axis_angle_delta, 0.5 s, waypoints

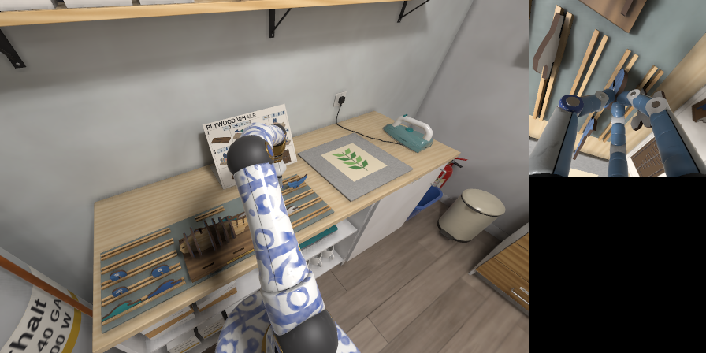R 555 -244 80, 0 0 -100, 100 -1 0, 0, tips 0 -12 146, 5 4 145, -5 4 146. Base. Camera 12 110 731, 64 -36 -68, -50 -87 0

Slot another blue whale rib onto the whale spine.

position: -0.5 1.1 2.7; rotation: -0.01 -0.01 1.00 5.0; gripper: 4.1; thumb: 0.0 3.1 -2.2; index: -3.4 -2.1 -3.5; middle: 3.4 -2.0 -3.7
